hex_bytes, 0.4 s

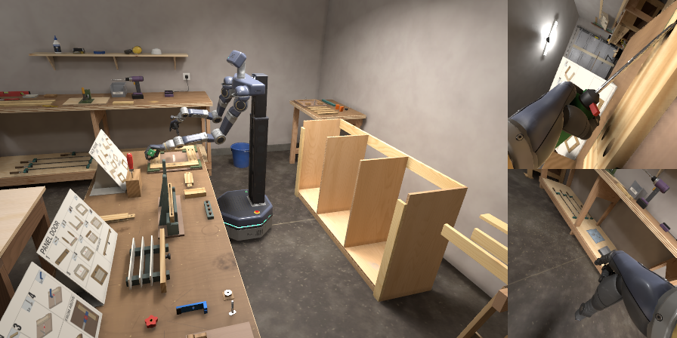R -668 885 2618, -10 100 -1, -74 -7 67, 72, tips 15 -12 123, 15 105 124, 6 43 74, -10 40 66, -21 39 60. L -703 864 1982, -52 74 -43, 84 52 -11, 0, tips 18 -37 119, 21 -49 122, 5 -43 120, -12 -46 120, -30 -55 110. Base. Camera 924, 1 42 91, 100 -3 0

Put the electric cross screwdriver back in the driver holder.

8027F77F980080080040580080080080080080080080080080080080080080080057C7646E680182A792FFF7F280B8068008008008008008008008008008008008007FF802808
